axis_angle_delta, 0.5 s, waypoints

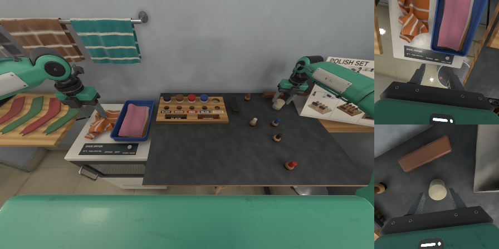R 680 -539 907, 0 0 -100, -22 -98 0, 63. L 477 381 1009, 0 0 -100, 0 -100 0, 58. Base. Head 0 52. Camera 130 0 1389, 61 0 -79, 0 -100 0

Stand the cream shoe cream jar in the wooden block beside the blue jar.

right position: 0.0 0.0 -1.7; rotation: 0.01 0.09 -1.00 1.5
left position: 0.0 0.0 0.0; rotation: -1.00 0.03 0.03 0.1
base: 0.0 0.0 0.0
